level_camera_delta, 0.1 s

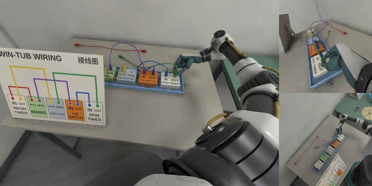R 211 483 512, -57 61 -55, -70 0 72, 2, tips 16 35 124, 16 58 126, 7 45 64, -10 43 57, -22 41 52. Base. Camera 557, 2 80 60, 100 -3 0

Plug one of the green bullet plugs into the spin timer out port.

R500504500500500500498t500508498i501492497m500500500r500500500l500500500 B500500500
